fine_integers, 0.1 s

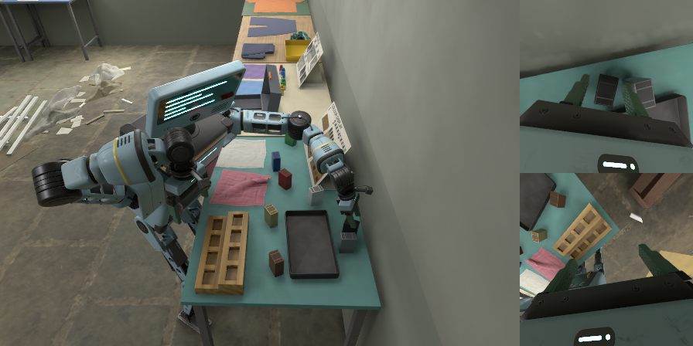R 338 -269 1263, 0 0 -100, 0 -100 0, 110. L 692 256 906, 39 4 -92, 9 -100 -1, 59. Base. Camera 882 -768 1975, -41 65 -64, 86 52 -2
33838,-26948,126346,31405,-17,54,11000,69179,25557,90590,-30525,-1306,-6214,5935,0,0,0

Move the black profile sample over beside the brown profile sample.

33823,-26958,126359,31407,-17,55,11000,69239,25660,87559,-30517,-1303,-6253,5935,-14,6,1
